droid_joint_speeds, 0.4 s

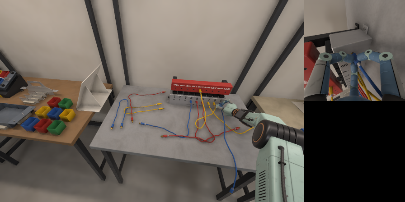R joints 23 70 54 -74 -38 -89, 814 -197 921, 88 26 -39, -47 48 -74, 11, tips 0 -9 129, 14 7 131, -14 7 131. Torso joints 305. Base. Camera 53 222 1565, 75 11 -66, 14 -99 0

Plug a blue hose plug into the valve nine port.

[0.00, -0.01, 0.02, 0.02, 0.00, -0.02, 0.78, 0.000, -0.045, 0.017, 0.051, 0.031, 0.028, -0.053, 0.031, 0.028, 0.000, 0.000, 0.000, 0.000]
